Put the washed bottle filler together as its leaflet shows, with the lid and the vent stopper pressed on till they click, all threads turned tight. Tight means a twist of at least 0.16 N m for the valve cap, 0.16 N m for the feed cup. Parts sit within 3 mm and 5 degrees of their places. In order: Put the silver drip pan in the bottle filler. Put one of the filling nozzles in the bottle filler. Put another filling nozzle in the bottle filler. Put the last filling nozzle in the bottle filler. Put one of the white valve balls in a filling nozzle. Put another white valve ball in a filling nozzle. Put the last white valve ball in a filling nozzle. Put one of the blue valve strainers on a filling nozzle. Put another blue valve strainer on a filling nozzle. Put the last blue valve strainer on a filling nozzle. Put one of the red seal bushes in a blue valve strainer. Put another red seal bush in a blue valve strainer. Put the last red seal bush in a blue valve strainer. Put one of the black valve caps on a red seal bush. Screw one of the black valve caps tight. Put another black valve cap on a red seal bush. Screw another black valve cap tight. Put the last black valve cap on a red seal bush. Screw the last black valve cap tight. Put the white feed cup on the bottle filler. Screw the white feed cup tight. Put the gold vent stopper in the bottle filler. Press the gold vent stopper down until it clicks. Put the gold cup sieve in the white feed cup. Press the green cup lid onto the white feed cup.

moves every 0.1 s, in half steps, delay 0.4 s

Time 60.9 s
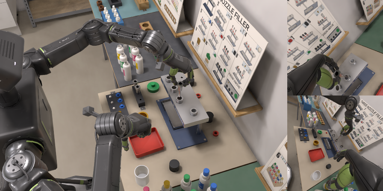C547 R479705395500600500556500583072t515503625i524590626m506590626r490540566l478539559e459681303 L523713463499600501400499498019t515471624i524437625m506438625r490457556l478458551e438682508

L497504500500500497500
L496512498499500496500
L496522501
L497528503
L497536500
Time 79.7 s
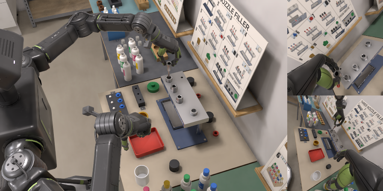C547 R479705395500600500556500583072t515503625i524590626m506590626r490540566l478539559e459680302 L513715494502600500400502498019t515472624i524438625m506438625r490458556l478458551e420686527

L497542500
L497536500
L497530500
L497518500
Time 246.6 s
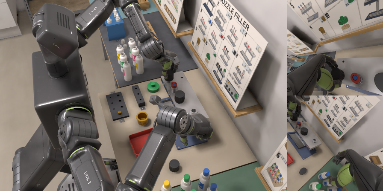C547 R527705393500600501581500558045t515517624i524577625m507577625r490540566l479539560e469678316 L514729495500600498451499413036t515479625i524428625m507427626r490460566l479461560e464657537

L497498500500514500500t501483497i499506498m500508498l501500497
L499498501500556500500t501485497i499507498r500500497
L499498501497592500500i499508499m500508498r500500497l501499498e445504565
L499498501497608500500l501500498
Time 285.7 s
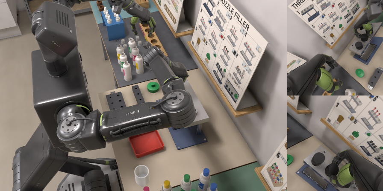C547 R518729480498600503598501521033t514522624i524570625m506569625r490543555l478542551e513669398 L486705538500600500400500508046t516484624i524423626m506423625r490460566l479461560e396678571

R500498500500612497500
R499498499500612497500e465510575
R500498497499612499500t506523494i498490498e458492570
R500498497499612499500e454484565
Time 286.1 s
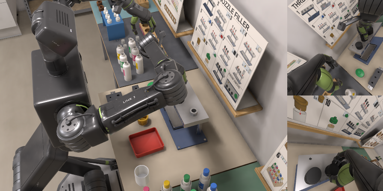C547 R518729480501600503582501442033t513521624i524569625m506569625r490543555l478542551e507669418 L486705538500600500400500508046t516484624i524423626m506423625r490460566l479461560e396678571

R500498497499612499500e454488560
R501498499501584499500e466494543
R501498499501540499500
hold
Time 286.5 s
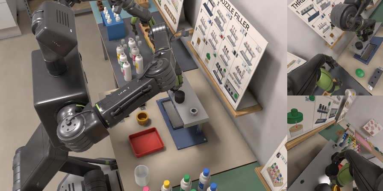C547 R518729480503600500513500401033t513522624i524570625m506569625r490543555l478542551e500669432 L486705538500600500400500508046t516484624i524423626m506423625r490460566l479461560e396678571

hold
Rt505521494m500490497
R502498496503502503500t502510498i499494499m500495499
R502498496503504506500t500499500i500501500m500501500
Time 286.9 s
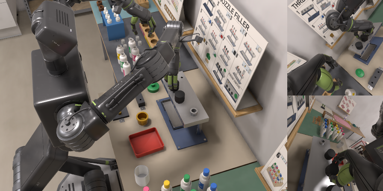C547 R518729480503600499476500403033t514522624i524570625m506570625r490543555l478542551e495668437 L486705537500600500400500508046t516484624i524423626m506423625r490460566l479461560e396677571

R502498496503502506500t500498500i500502500m500502500e497502508
R500498497501496501500t500496500i500505500m500504500e495498507
R499498499500480500500t501495500i500506500m500506500r500498502l500499502
R499498499501462501500t501496500i500504500m500506500r500499504l500499503e507500493
R499498499501432501500t501499500m500503500r500498507l501498506e521504476
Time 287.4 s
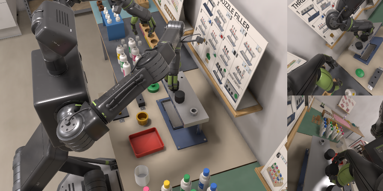C547 R518729480500600500474500403036t513520624i524572626m506572626r490543555l478542551e495669437 L486705538500600500400500508046t516484624i524423626m506423625r490460566l479461560e396678571

R497498497501408501500l500499504e533510459
R499498499500398500500m500499500r500500503l500500502e537516451
R499498499501396499500r500500502l500500502
R499498499501396499500r500500502e532500442
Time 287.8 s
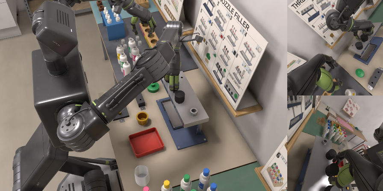C547 R518729480500600500495500400046t514516624i524577626m506578626r490542559l478541553e498668434 L486705538500600500400500508046t516484624i524423626m506423625r490460566l479461560e396678571

R499496499500396500500r500499503
R499498499501394501500r500500502l501500501
R497498497501396501500r500500501l501500501
R496500496500396500500
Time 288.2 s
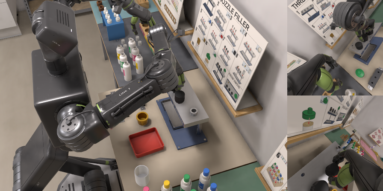C547 R518729480500600501565501424045t514517624i524577626m506577626r490541563l478540557e505669423 L486705537500600500400500508046t516484624i524423626m506423625r490460566l479461560e396678571

R497500497500396500500l500499501
R499498499501396501500
R499498499501396501500t501505501i500494500m500494500
R499500499501398501500
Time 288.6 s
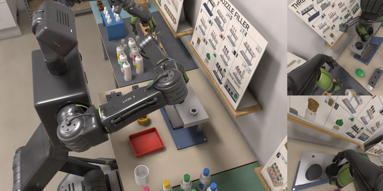C547 R518729480500600500600500502045t514517624i524577626m506577626r490540566l479540559e511666406 L486705537500600500400500508046t516484624i524423626m506423625r490460566l479461560e396678571

R499500499501404501500t500505500i500494500m500494500e503514441
R503498500501438501500t500501500i500494500m500499500e499498469
Ri500494500
R501498499501498501500i500494499
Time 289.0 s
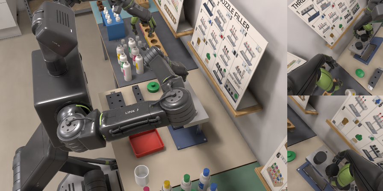C547 R518729480500600499576501565040t515519625i524574626m506574626r490540566l478539559e514670387 L486705537500600500400500508046t516484624i524423626m506423625r490460566l479461560e396678571

Rt499509498i499497499m500496499
Rt500518496i499494498m500492497r500500497l501501498
R500498497500506500500t501526493i498490497m500489496
R500498497500538500500t500524494r500500497l501501497e503510519
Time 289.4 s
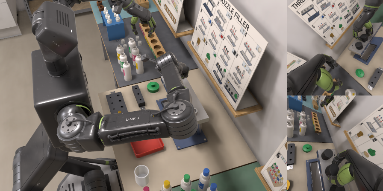C547 R518729481500600499547500588036t516518625i524568626m506572626r490540566l478539559e513670383 L486705538500600500400500508046t516484624i524423626m506423625r490460566l479461560e395678571

R503498497500578500500i499489497r500500497
R503498497500600500500m500490497l501500498
R502496496499606499500t501523494r500500497l500500498
R502496496499608499500
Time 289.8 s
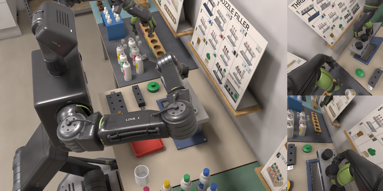C547 R518729480500600500556501583032t516521624i524568625m506569625r490540563l479540557e514670384 L486705537500600500400500508046t516484624i524423626m506423625r490460566l479461560e396678571

R502496496499608499500t502523494r500501497l500500498
R500496494499608499500
R500496494499608499500r500501498l500501498
R499496496499608499500
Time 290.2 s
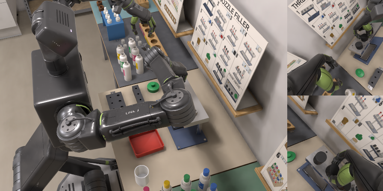C547 R518729481499600500595501530032t515521624i525567625m507570625r490540560l479540555e512667401 L486705538500600500400500507046t516484624i524423626m506423625r490460566l479461560e396678571

R499496496499606499500
R497496494500606500500t503523494r500501499l500501499e471518569
R496496496500606500500e462494563
R496496496499606499500e455480561
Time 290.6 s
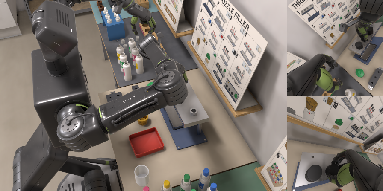C547 R519729480500600501583501444032t515521624i525567625m507570625r490541557l478541552e507669419 L486705538500600500400500508046t516484624i524423626m506423625r490460566l479461560e396678571

R495496497499604499500e457486554
R496494498501572499500e473496535
R497494500501528499500
Rt503522495i497488497m499488496r499501499
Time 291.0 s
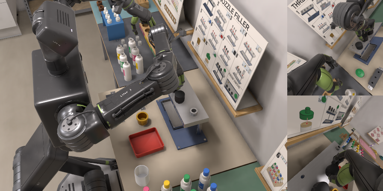C547 R519730480499600500528500404032t516521624i525567625m507570625r490542557l478542551e500669432 L486705537500600500400500508046t516484624i524423626m506423625r490460566l479461560e396678571

hold
Rt502519495i498489497m499490496
R497496497501500501500t500508499i500495499m500496499
R497496497501502501500t499499500i501500500m501501500r501499500
